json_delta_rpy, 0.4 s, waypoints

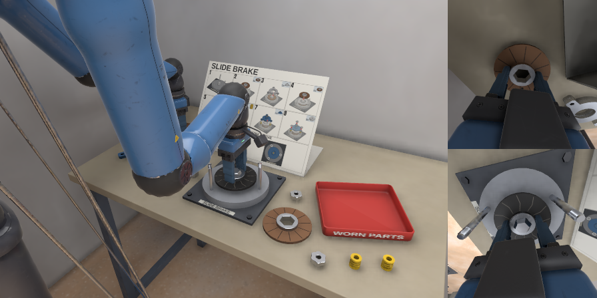R 439 -114 60, 0 0 -100, 99 13 0, 54. L 589 270 28, 0 0 -100, -38 -92 0, 53. Base. Camera -140 -574 586, 65 56 -52, 63 -77 -4

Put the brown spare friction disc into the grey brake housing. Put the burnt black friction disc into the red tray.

{"right": {"position": {"x": -0.3, "y": 0.5, "z": 76.5}, "rotation": {"roll": 0.1, "pitch": -0.3, "yaw": 0.0}, "grip": 0.46}, "left": {"position": {"x": -106.9, "y": -69.2, "z": 64.7}, "rotation": {"roll": 0.2, "pitch": 0.3, "yaw": -1.0}, "grip": 0.46}, "base": {"forward": 0.2, "left": 0.1, "turn_left": 0.0}}
